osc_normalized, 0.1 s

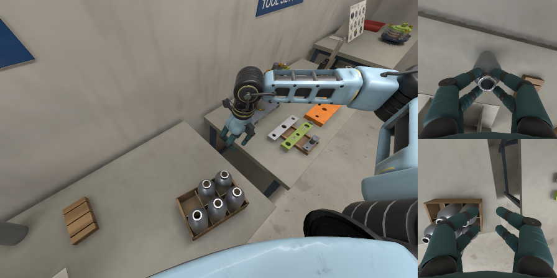R 409 -201 245, 1 0 -100, 22 -98 0, 28, tips 19 -22 131, 19 22 131, -19 23 131, -19 -22 131. L 394 640 156, 1 0 -100, 59 -80 1, 15, tips 18 15 131, 19 -16 131, -19 -16 131, -19 18 131. Base. Camera 125 -20 675, 59 -18 -79, -28 -96 0

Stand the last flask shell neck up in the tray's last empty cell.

[0.000, 0.000, 0.000, 0.000, 0.000, 0.000, 0.48, 0.000, 0.000, 0.000, 0.000, 0.000, 0.000, 0.000, 0.000, 0.000, 0.000, 0.000, 0.000, 0.000, 0.000, 0.000, 0.000, 0.000, 0.000, 0.89, 0.000, -0.010, 0.000, 0.000, 0.009, 0.000, 0.000, 0.009, 0.000, 0.000, -0.007, 0.000, 0.000, 0.000, 0.000]
